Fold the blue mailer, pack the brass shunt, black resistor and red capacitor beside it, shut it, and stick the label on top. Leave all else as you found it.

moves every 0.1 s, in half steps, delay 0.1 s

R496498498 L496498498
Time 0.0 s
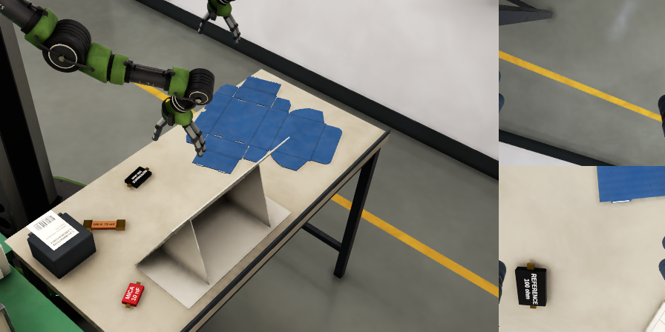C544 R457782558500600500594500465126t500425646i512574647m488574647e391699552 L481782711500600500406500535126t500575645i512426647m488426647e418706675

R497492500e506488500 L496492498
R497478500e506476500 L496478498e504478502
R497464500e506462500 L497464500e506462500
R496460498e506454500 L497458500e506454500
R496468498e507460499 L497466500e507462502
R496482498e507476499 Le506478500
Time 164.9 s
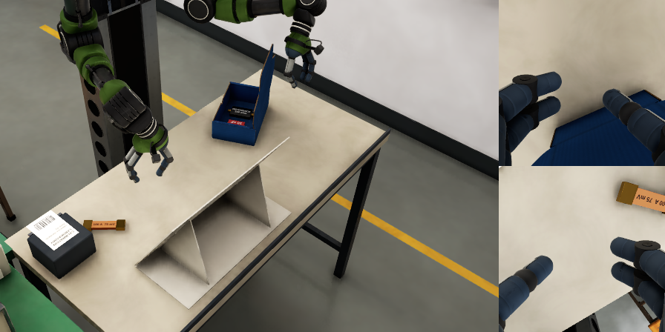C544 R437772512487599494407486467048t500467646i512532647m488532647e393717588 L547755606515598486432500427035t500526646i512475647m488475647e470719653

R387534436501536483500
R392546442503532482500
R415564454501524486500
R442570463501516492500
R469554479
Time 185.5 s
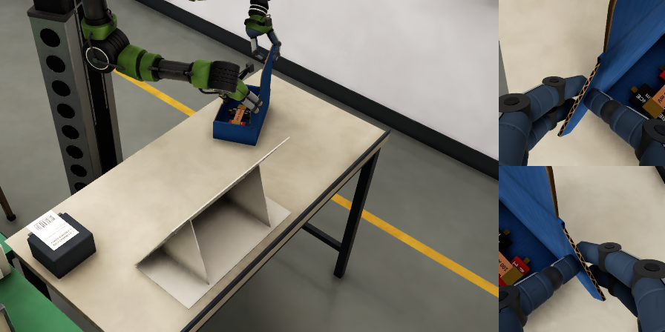C544 R512762583560575527553488416000t500491643i512503645m488510646e405719582 L525762644543575450416512447000t500510644i512497645m488491646e430719690

R479498513519542494500 L475498495481458503500
R481498514519542494500 L476500494481458503500
R486500517516540494500 L479500491483460502500
R490500519512536492500 L482500489486464499500
R491500521511534491500 L484500485487466498500
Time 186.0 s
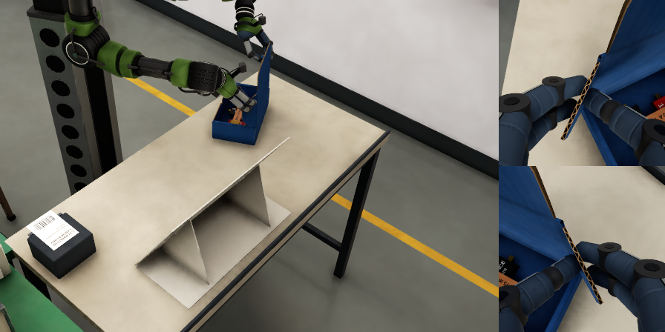C544 R508762585570570515524497403000t500491643i512504645m488509645e392718586 L521762643557570457437503423000t500509644i512496645m488491646e415718692

R491500521509534489500 L483500483489466496500t500484492i500513493
R491500523509532492500t500514493i500486493 L483500480489468496500
R492500528509530492500 L482500479489470496500i500515492m500514494
R494500529508528493500 L482502476489472496500
R492502528508526491500t500513494i500484492m500490496 L480502477488474495500
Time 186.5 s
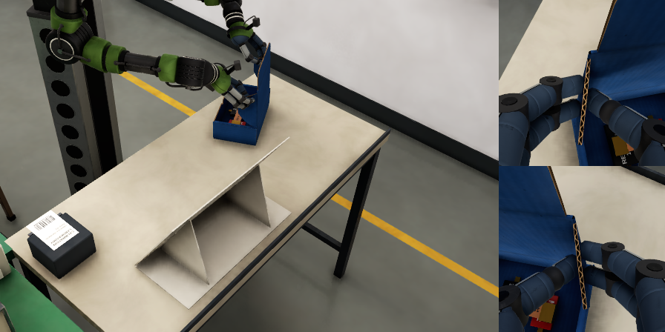C544 R507763589575566501500502400000t500492643i512506645m488506644e381717587 L519763640568566467458498409000t500509644i512494645m488494645e406717696

R480510525504518486500 L469510485489484491500i500518491m500511496
R464520523500508482500i500481490m500492497 L456520495491492484500
R452526521497500479500 L449526502493500480500i500520490m500509496
R445534519498498476500i500481491 L443534504493502477500
R440550520498496470500 L437550507491504471500i500518492
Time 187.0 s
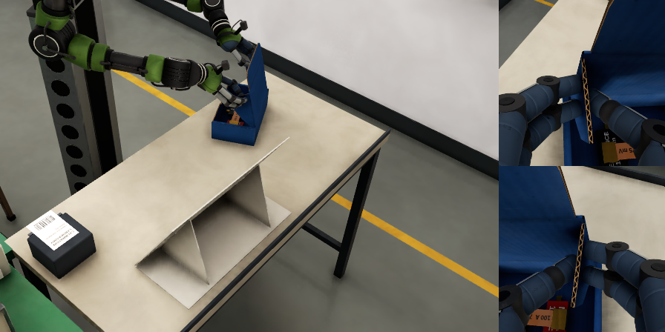C544 R500766592584555495491504400000t500492643i512509645m488506644e369713586 L511766640578555469465496406000t500509644i512493645m488495645e395713701

R436570518496496464500i500482493 L434570509488504465500
R444576514494498466500 L442576513490502467500
R458570507494498468500i500481492 L459572511492502470500
R474558504495498476500i500478490 L475558508493502477500i500520490m500511495
R484546503497498481500 L485548505494502481500
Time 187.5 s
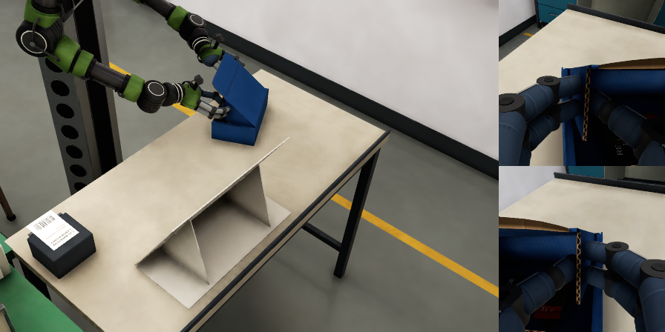C544 R489779594595532494493503400000t500492643i512507644m488507645e365712586 L500779643588532465464498407000t500508644i512494644m488493646e392712703

R493530504498498489500 L493530501
Ri500481492m500490496 L496516498i500518492m500512494
hold
hold
hold
Lt500492496i500509496m500506497
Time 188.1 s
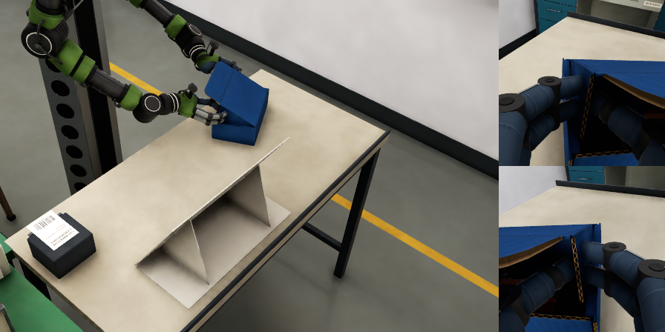C544 R488782594596527494493502400000t500492644i512506644m488507645e368713586 L500782644589527464464498407000t500509644i512494644m488493646e394713702

Lt500501500i500501500m500501500
Lt500501500i500499500m500499500
Lt500502500i500498500m500497500
Lt500503500i500498500m500496500
Lt500508500i500492500m500490499
Lt500517501i500481501m500480499
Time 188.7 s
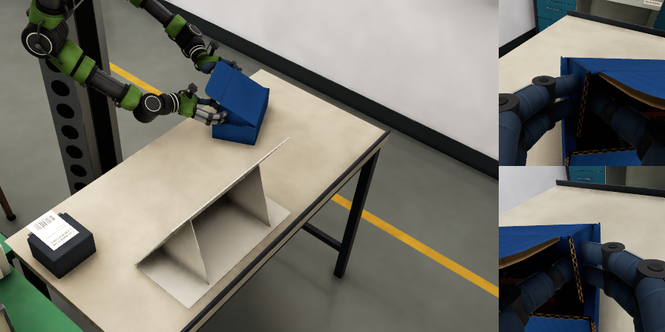C544 R488782594596527494493502400000t500491644i512505644m488506645e368713586 L499782643589528464463498407009t500513644i512488645m488487647e394713702

Lt500524501i500469501m500475500
Ri500484492 Lt500527501i500470501m500474500
Lt500522500i500479501m500480500
hold
Lm500494500
